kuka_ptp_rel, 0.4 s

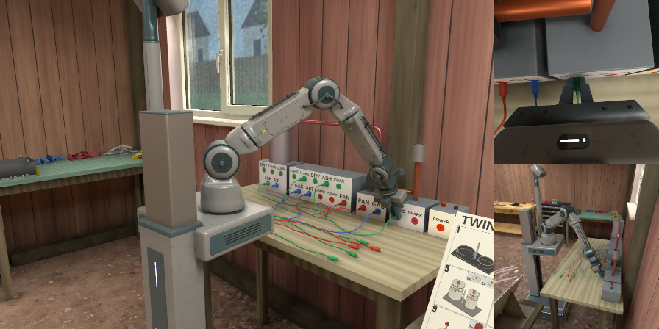R joints 42 52 6 93 51 14 -80, 610 -356 47, 50 -7 -86, -11 -99 1, 12. Torso joints 570. Base. Camera -768 -889 522, 72 67 -19, 68 -73 -2

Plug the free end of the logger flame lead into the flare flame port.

PTP_REL {A1 -0.34, A2 0.14, A3 -0.33, A4 -0.23, A5 -0.03, A6 0.01, A7 0.34}
GRIP(27.0)
SET_base({forward -0.7, left 0.0, turn_left -0.08})
